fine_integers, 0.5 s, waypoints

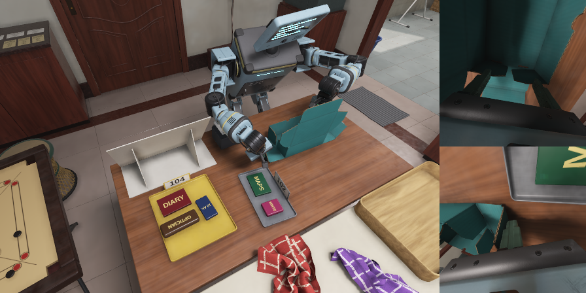R 634 -239 38, -29 38 -88, 11 -90 -43, 0. L 545 95 92, -1 0 -100, -100 -8 1, 89. Base. Camera 1304 -646 916, -66 20 -73, 30 95 -2
63369,-23860,3805,-26833,-2312,3632,0,54510,9515,9238,23022,-21206,-95,8856,0,0,0

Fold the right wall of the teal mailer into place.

62920,-21448,7723,-26822,-2323,3638,21,54458,9534,7559,23090,-21318,-12,9000,-30,-33,-1
